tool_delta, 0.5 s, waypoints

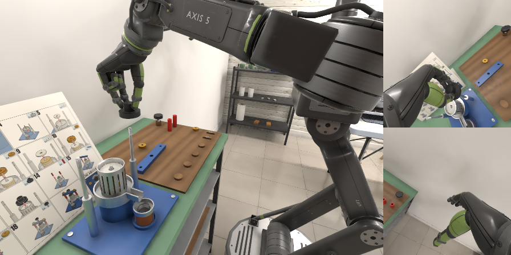R 50 1 1094, 0 100 0, -93 0 37, 96, tips 15 -12 123, 21 106 124, 4 106 125, -13 107 122, -28 104 102. L -144 146 459, 1 100 0, 87 -1 -49, 18, tips 15 -28 124, 24 -61 126, 6 -61 125, -10 -43 56, -22 -42 51. Base. Camera 416, 2 41 91, 100 -4 0

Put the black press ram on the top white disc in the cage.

R500500500 L419511528501499494485t502480494i498510497m500510496r500500500l500500500 B500500500
